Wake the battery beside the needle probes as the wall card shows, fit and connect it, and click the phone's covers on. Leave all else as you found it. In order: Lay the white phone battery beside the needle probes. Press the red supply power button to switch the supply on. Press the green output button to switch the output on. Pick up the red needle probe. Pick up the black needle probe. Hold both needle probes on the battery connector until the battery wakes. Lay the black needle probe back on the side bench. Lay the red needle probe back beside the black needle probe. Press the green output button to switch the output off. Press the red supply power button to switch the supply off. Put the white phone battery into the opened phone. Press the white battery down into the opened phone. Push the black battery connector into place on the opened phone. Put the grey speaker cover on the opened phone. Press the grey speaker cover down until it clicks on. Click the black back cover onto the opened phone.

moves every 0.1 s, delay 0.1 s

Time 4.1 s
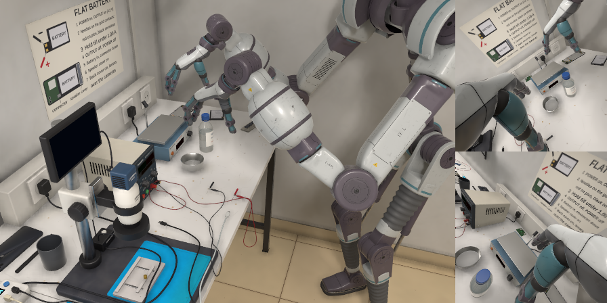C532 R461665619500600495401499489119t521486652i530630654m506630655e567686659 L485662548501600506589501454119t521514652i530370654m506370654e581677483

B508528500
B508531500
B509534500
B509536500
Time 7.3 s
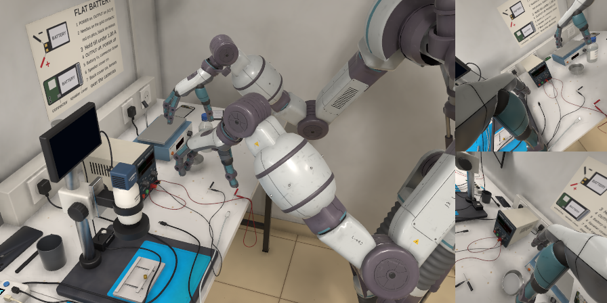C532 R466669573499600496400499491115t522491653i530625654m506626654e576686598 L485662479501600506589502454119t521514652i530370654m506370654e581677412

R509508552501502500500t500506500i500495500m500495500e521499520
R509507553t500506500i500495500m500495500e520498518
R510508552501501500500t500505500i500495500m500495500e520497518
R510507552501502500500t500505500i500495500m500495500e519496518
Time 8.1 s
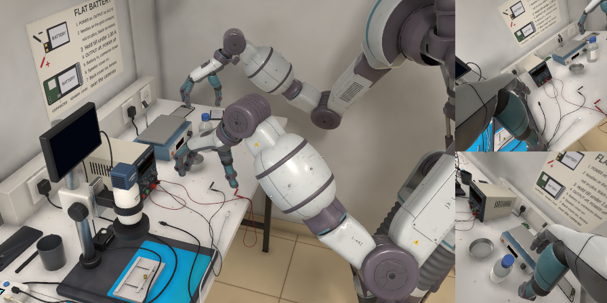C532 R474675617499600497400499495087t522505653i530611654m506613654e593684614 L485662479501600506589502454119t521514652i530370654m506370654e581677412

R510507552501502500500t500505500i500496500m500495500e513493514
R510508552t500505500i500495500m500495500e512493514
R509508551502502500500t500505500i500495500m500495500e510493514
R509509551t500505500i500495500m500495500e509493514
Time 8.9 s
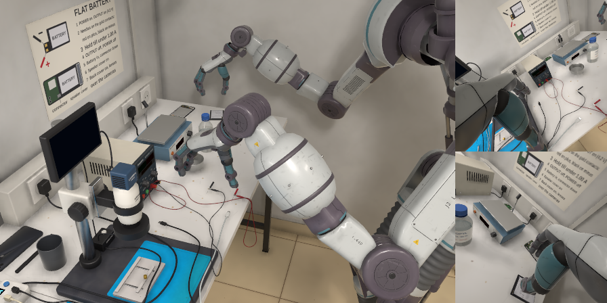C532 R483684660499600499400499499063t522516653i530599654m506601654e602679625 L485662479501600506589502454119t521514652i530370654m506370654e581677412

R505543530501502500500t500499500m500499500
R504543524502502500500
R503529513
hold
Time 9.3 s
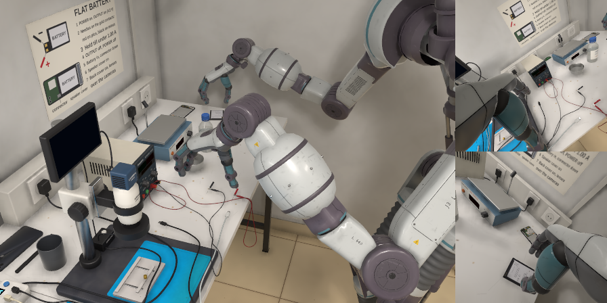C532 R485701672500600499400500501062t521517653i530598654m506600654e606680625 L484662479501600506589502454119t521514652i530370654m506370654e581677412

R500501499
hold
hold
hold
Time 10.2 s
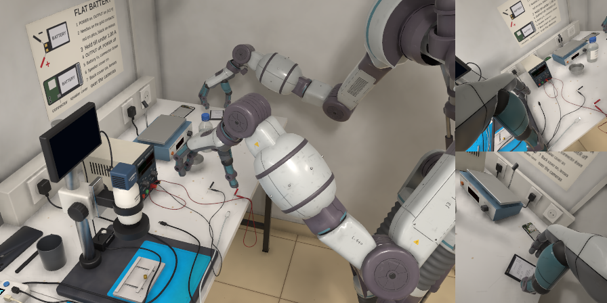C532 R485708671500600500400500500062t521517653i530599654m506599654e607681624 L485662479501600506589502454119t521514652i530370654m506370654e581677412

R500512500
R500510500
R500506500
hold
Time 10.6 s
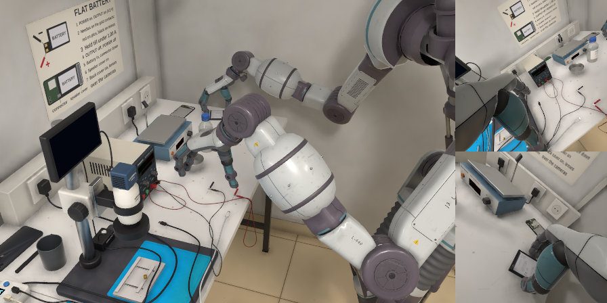C532 R485714671501600500400501500062t521517653i530599654m506599654e607682622 L485662479501600506589502454119t521514652i530370654m506370654e581677412

Ri500501500
R500501500
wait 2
R500500500t500501500i501500500
R500499500t500506500i500496500m500498500
Rt501513499i500492499m500496499
Rt501521497i500486498m500493498
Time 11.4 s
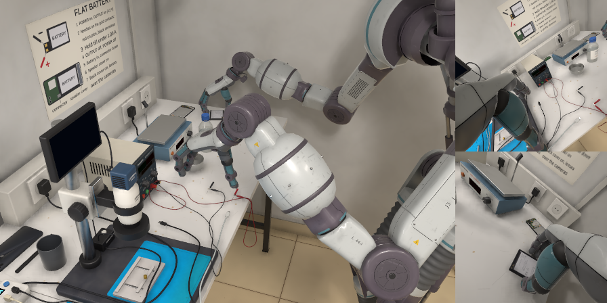C532 R485714671500600500400500500060t522518653i530598654m506599654e607683622 L485662479501600506589501454119t521514652i530370654m506370654e581677412

Rt501521496i500486498m500491498
Rt501517496i500488498m500492499
Rm500492499
hold
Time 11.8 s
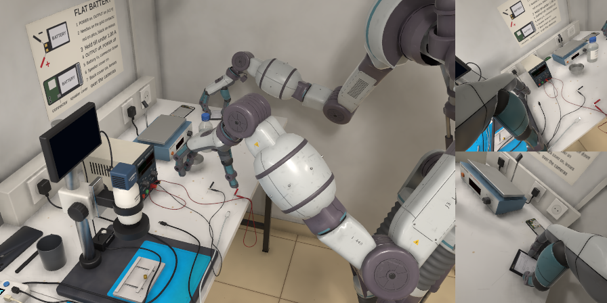C532 R485714671500600500400500500041t521530652i530589654m506594653e607683622 L485662479501600506589502454119t521514652i530370654m506370654e581677412

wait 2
R500499500
R500497500
R500491500
R500486500
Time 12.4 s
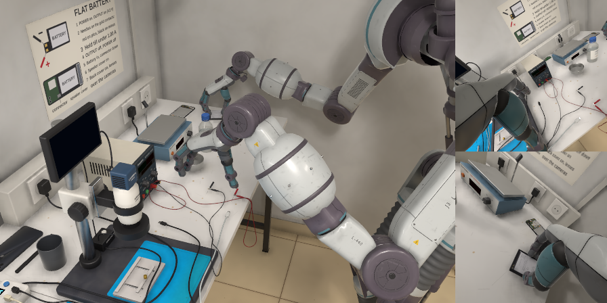C532 R485713671500600500400500500041t521530652i530589654m506593654e607682622 L485663479501600506589501454119t521514652i530370654m506370654e581677412

R500484500
R500485500
R500490501
hold
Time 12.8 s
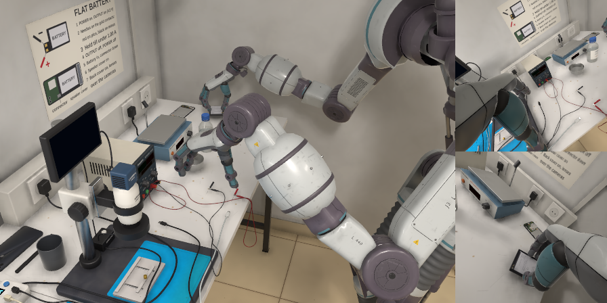C532 R485707671500600500400500500041t521530652i530589654m506593654e607681623 L485662479501600506589502454119t521514652i530370654m506370654e581677412

R500500500
hold
hold
hold
R500482499500495500500
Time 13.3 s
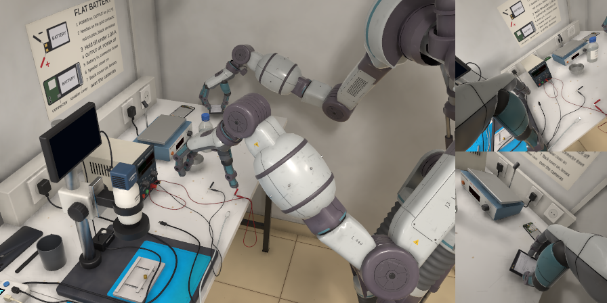C532 R485706671501600500400501500041t521530652i530589654m506593654e607681624 L485662479501600506589502454119t521514652i530370654m506370654e581677412

R502467496500490500500
R507471487500485501500
R513488476499482500500e508498504
R517498470499480499500e511502500
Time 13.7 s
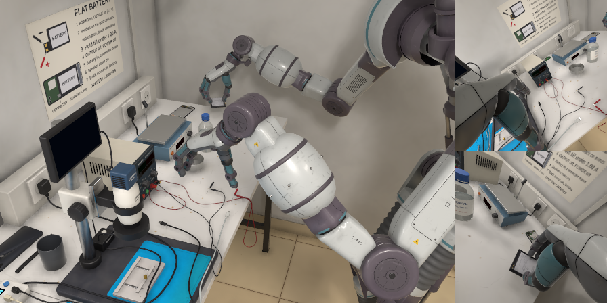C532 R487697668500600501401500484041t521530652i530589654m506593654e607678628 L484662479501600506589502454119t521514652i530370654m506370654e581677412

R517499467499480500500
R518500466499480500500
R518500467499480499500
R518500467499480499500
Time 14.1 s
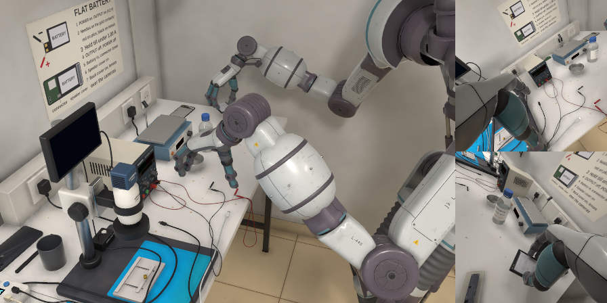C532 R494696654500600501410500457041t521530652i530589654m506593654e613679628 L484662479501600506589501454119t521514652i530370654m506370654e581677412

R518500467499480499500
R518500466499480499500
R518500466499480500500e507501499
R518500467499480500500e506501499
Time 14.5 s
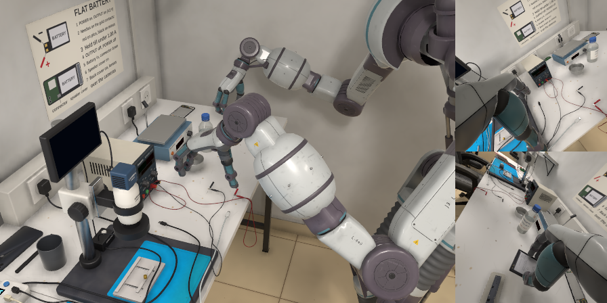C532 R501696640500600501426501433041t521530652i530589654m506593654e618678629 L485662479501600506589501454119t521514652i530370654m506370654e581677412

R518501467499480499500e505500501
R517500466499479499500e504498502
R516500466499479499500e502498502
R513500466499480499500e502493508
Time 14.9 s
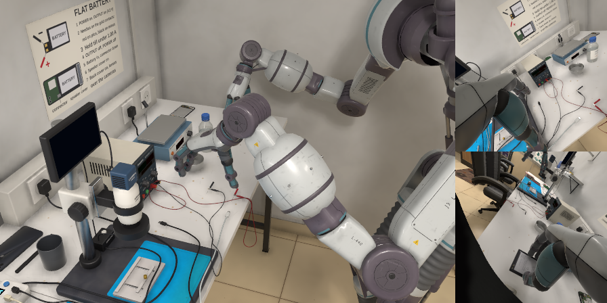C532 R508696626499600501449500414041t521530652i530589654m506593654e621678629 L485662479501600506589502454119t521514652i530370654m506370654e581677412

R511501465499480499500e503484519
R508500465499480500500e498484518
R505500464499480500500e491489512
R502500463499480499500e486483517
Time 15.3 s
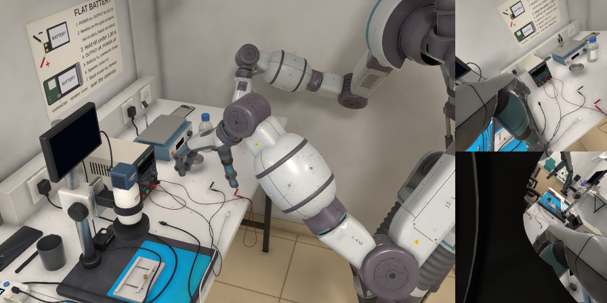C532 R512697611499600501476501403041t521530652i530589654m506593654e621673634 L485662479501600506589502454119t521514652i530370654m506370654e581677412

R499500463499480499500e481480519
R498500463499480500500
R497501462499480500500
R495499462499480500500e467483511
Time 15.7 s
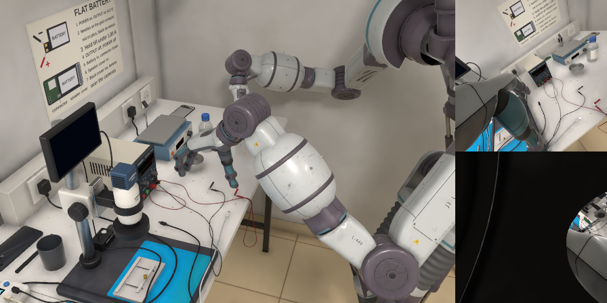C532 R512697596500600501505501400041t521530652i530589654m506593654e614667640 L485663479501600506589501454119t521514652i530370654m506370654e581677412

R494499462499480500500e465479513
R493500464499480500500
R491500464499480499500e459489498
R488499465499481500500e455486497
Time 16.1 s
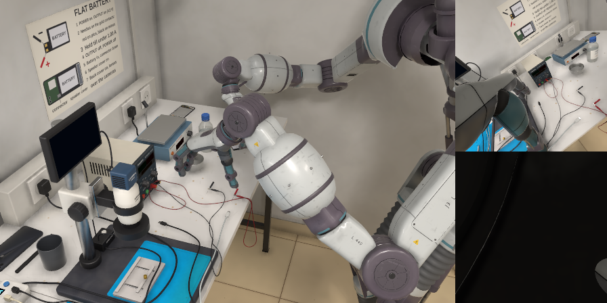C532 R509697580500600501534501406041t521530652i530589654m506593654e599661643 L485662479501600506589501454119t521514652i530370654m506370654e581677412

R485499466499481500500e455491491
R484501466499480500500e454492487
R482500467499480500500e452487487
R483503472499481500500e455483487
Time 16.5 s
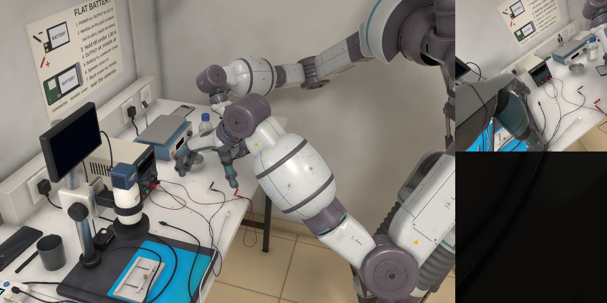C532 R503697566500600501559501419041t521530652i530589654m506593654e580657640 L485662479501600506589501454119t521514652i530370654m506370654e581677412

R486509477500481500500e461486486
R491519485499481500500e471492487
R496528493499482500500e479494491
R499529498500488500500e489498494
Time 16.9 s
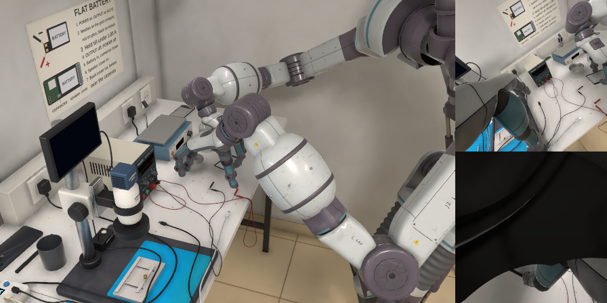C532 R497703557501600500579500439041t521530652i530589654m506593654e563651634 L485663479501600506589501454119t521514652i530370654m506370654e581677412

R499524500500494501500
R501518500
R501512501
R500508500
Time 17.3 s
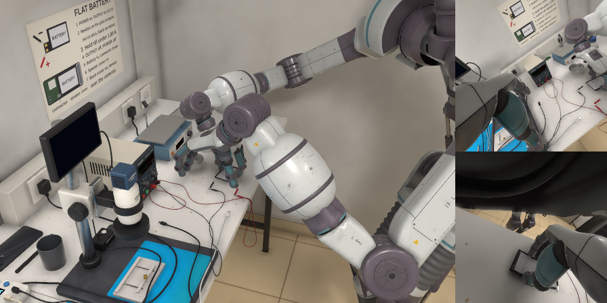C532 R497712557500600500584500447041t521530652i530589654m506593654e560652632 L485663479501600506589501454119t521514652i530370654m506370654e581677412

R500508500
R500506500
hold
hold
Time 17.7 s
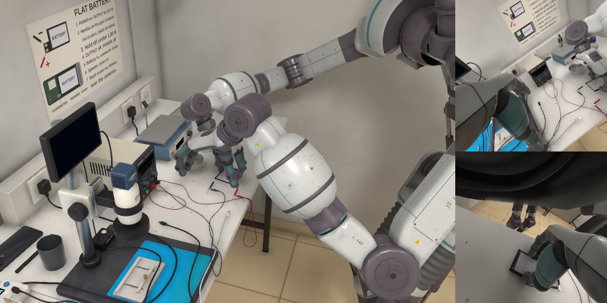C532 R497713557500600500584500446041t521529652i530588654m506593654e561653632 L485662479501600506589502454119t521514652i530370654m506370654e581677412

hold
hold
R500503500 L500498494499501500500
R500501500t502516497 L502497487498501501500
Rt501511498i500494499m500495499 L503496483497501501500
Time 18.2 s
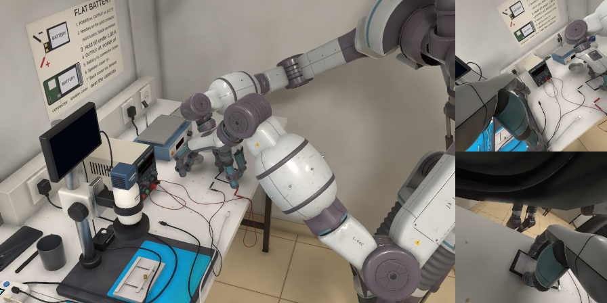C532 R497713557500600500584500446041t521529652i530588654m506593654e561653632 L485662477501600505589501454119t521514652i530370654m506370654e581677412

R500500499t500501500i500500501m500498500 L503497483497501500500
Rt500492501i500506501m500502501 L503496483498501500500
R500500500t500494501i500504501m500499501 L503497485498502500500
R500499500t500491501i500509501m499503501 L502498491
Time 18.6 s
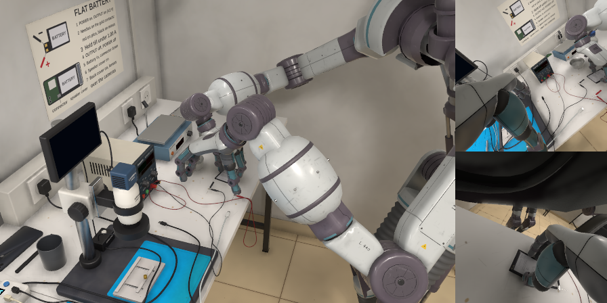C532 R497713557500600500584500446045t521526653i530590654m506594654e561653632 L486661470500600501588501452119t521514652i530370654m506370654e583675406

R500497500t500497500i500503500m499500500 L501499497499500500500
R500490500t500496500i500503500m500503500 L500500500
R499483500500501500500t500499500i500499500m500500499
R497483497499506500500t500497500i500503500m500504500
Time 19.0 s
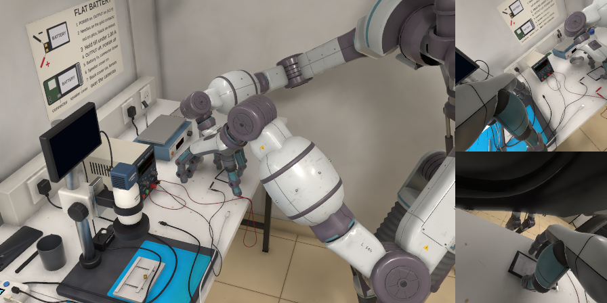C532 R497710557500600500584500446055t521520653i530596655m506595655e561652632 L487660468500600500588500452119t521514652i530370654m506370654e583675405

R495488494498511499500t500497500i500503500m500504500
R494493492497515499500
R493497492497517499500
R492499492497519499500
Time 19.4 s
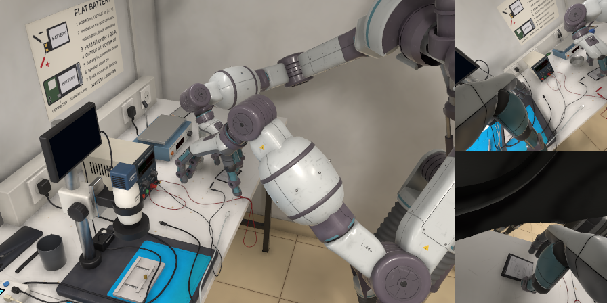C532 R495706554500600497574498433061t521518653i530598655m506599655e561651633 L486660468500600500588500452119t521514652i530370654m506370654e583675405

R492499491496519499500
R492499491496519499500
R492499490496519499500
R493499490496519500500
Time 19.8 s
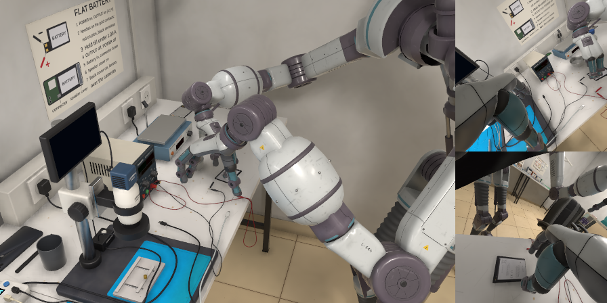C532 R491705550501600492552493415061t521517653i530599655m506599655e565653635 L487660468500600500588500452119t521514652i530370654m506370654e583675405

R493498491496519500500
R493499491496519500500
R492499491496519500500
R492499490496519500500
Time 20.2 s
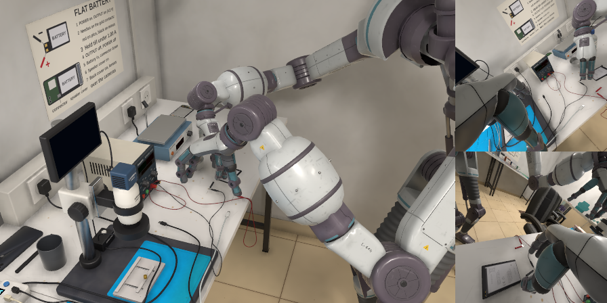C532 R488705546499599487527488404061t521517653i530599655m506599655e570655636 L487660468500600500588500452119t521514652i530370654m506370654e583675405

R493499491496519499500
R493499491496519499500
R493499490497519500500
R493499490497519500500
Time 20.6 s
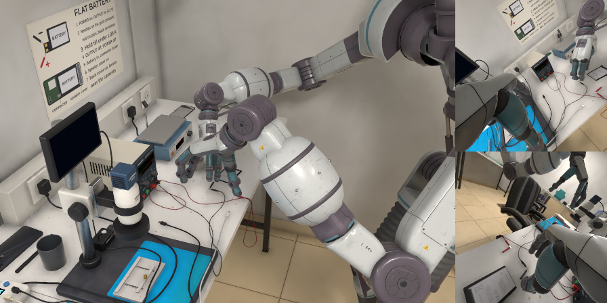C532 R485704542497598483499483401061t521517653i530599655m506599655e576657638 L487660468500600500588500452119t521514652i530370654m506370654e583675405

R494499490496519500500
R493499490496519500500
R493499489496519500500
R493499489497519501500
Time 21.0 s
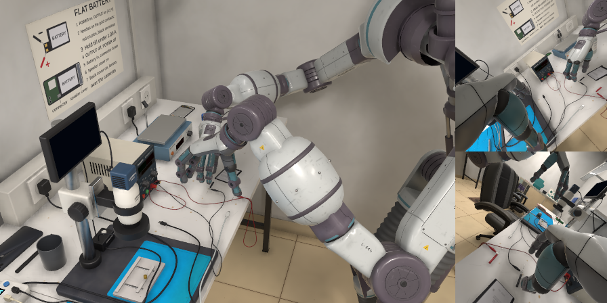C532 R481703538493598480472479406061t521517653i530599655m506599655e581659638 L487660468500600500588500452119t521514652i530370654m506370654e583675405

R494499490497519501500
R494498490497519503500
R494500489498519504500
R494500488499519504500
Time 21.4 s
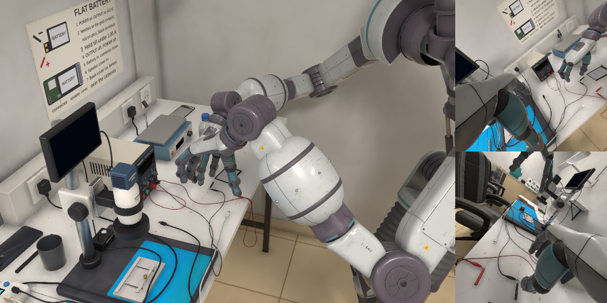C532 R478703533485597479448474419061t521517653i530599655m506599655e586664637 L486660468500600500588500452119t521514652i530370654m506370654e583675405

R494499488499519504500
R494499489499519504500
R494499489499519504500
R493498489500520504500
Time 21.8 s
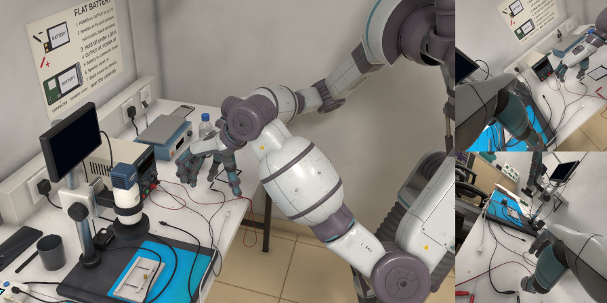C532 R475702529476595482429470436061t521517653i530599655m506599655e593675627 L486660468500600500588500452119t521514652i530370654m506370654e583675405

R493499489500520504500
R494499488500519504500
R494500488500519504500
R493499488500520504500
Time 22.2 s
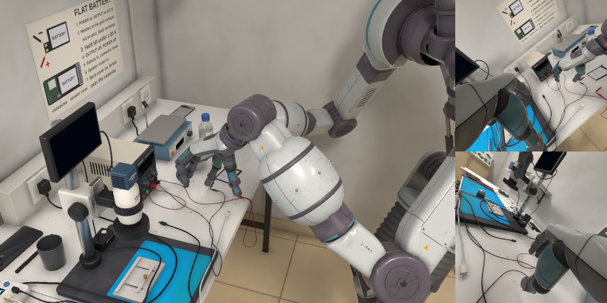C532 R472702525467594488416465458061t521517653i530599655m506599655e601690608 L487660468500600500588500452119t521514652i530370654m506370654e583675405

R493499488500520504500
R493499487500520504500
R493499487500520504500e512516441
R493499487500519504500e503509458
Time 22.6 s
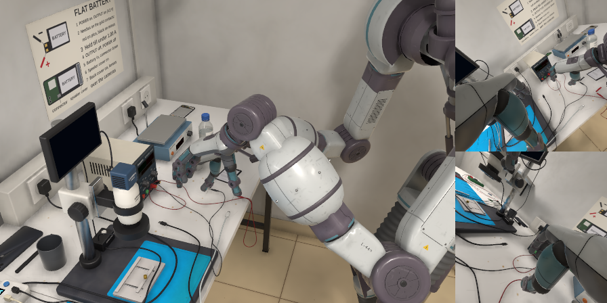C532 R468701520461592496409461484061t521517653i530599655m506599655e608701582 L487660468500600500588500452119t521514652i530370654m506370654e583675405

R494499489500518504500e495504474
R496499493500512503500e495501486
R498500497501505501500
hold
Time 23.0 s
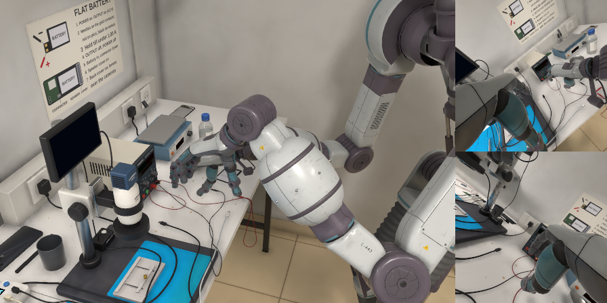C532 R466701517457590504410457504061t521517653i530599655m506599655e607703569 L486660468500600500588500452119t521514652i530370654m506370654e583675405

hold
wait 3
R499500501
hold
hold
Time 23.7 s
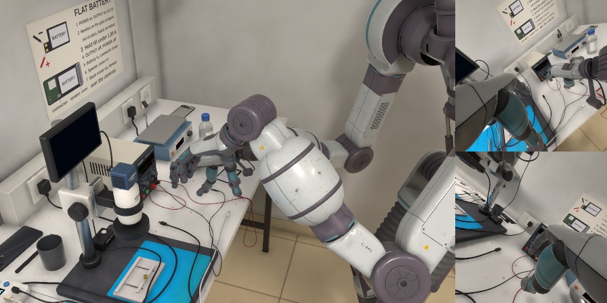C532 R466701517457590505410457503061t521517653i530599655m506599655e607703569 L487660468500600500588500452119t521514652i530370654m506370654e583675405

hold
R498500495499508501500e494500494
R494499490499515503500e486500487
R492499487499518503500e479499485
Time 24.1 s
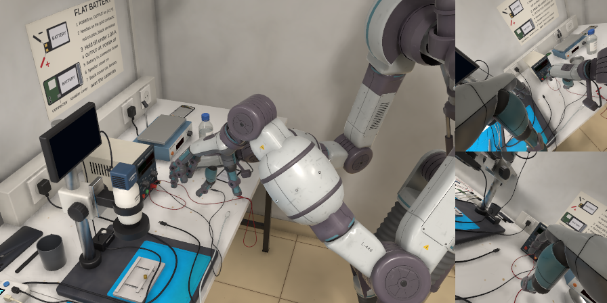C532 R465701516456590507411456510061t521517653i530599655m506599655e606703568 L487660469500600500588500452119t521514652i530370654m506370654e583675405

R492499488499518503500e476497487
R495499492499512502500e483497492
hold
hold
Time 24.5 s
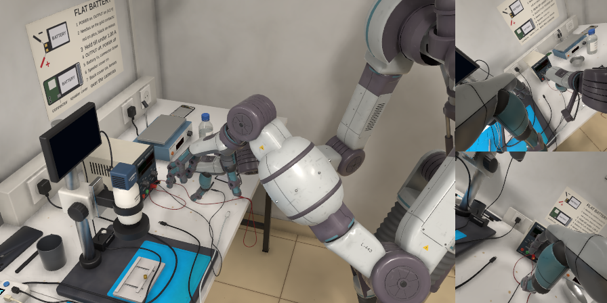C532 R462700513455588515417453529061t521517653i530599655m506599655e598702563 L486660468500600500588500452119t521514652i530370654m506370654e583675405

hold
hold
hold
hold
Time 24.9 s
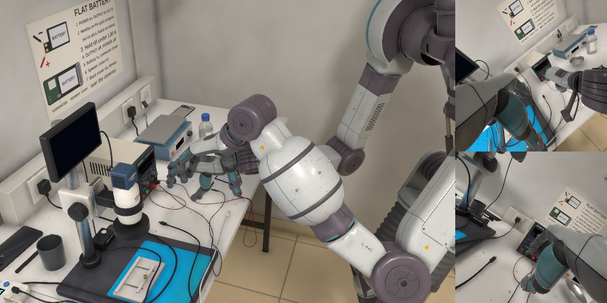C532 R462700513455588515416453528061t521517653i530599655m506599655e597702563 L487660468500600500588500452119t521514652i530370654m506370654e583675405

hold
Ri500501500
Rt520507501i500513499m500506501
Rt553535492i502539493m500524502
Rt565562472i505559480m500552496
Rt543580452i506555471m501572478
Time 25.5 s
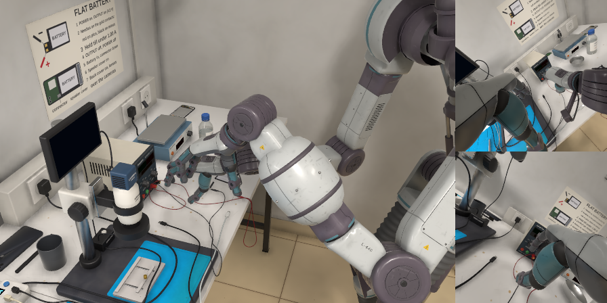C532 R462700513455588515416453528065t547528654i531616654m506609656e597702563 L487660468500600500588500452119t521514652i530370654m506370654e583675405

Rt495580445i505532478m501555476
Rt480552463
Rt487519486i501508493m500512489
Rt496500502i501501499m500496503
